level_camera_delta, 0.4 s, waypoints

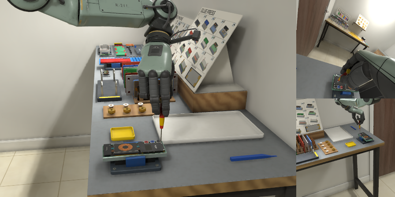R 34 287 701, 2 99 -11, -21 -11 -97, 1, tips 22 45 149, 31 67 151, 8 63 149, -14 50 72. Base. Camera 425, 0 35 94, 100 0 0

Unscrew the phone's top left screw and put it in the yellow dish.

R501505500500500500499t500505499i498495498m500500500r500500500 B500500500
